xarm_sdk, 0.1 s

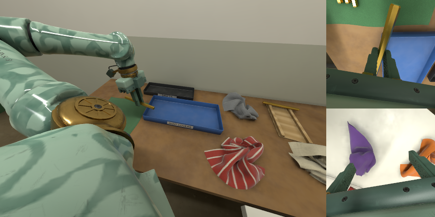R 302 -361 181, 0 1 -100, 0 100 1, 110. L 265 452 116, 9 -16 -98, 84 54 -1, 14. Base. Head 62 42. Camera 183 73 413, 35 66 -67, 88 -47 0
right.set_servo_cartesian([302.2, -360.9, 181.5, 179.6, -0.1, 180.0])
right.set_gripper_position(850)
left.set_servo_cartesian([265.3, 451.5, 116.1, -179.6, 10.8, 122.5])
left.set_gripper_position(104)
base.move(0.0, 0.0, 0.0)
head.move(62.0, 42.1)

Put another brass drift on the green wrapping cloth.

right.set_servo_cartesian([302.1, -360.5, 181.7, 179.6, -0.1, 180.0])
left.set_servo_cartesian([265.4, 451.9, 116.3, -179.5, 10.8, 122.5])
left.set_gripper_position(68)
base.move(-14.8, -10.0, 6.1)
head.move(62.0, 42.0)
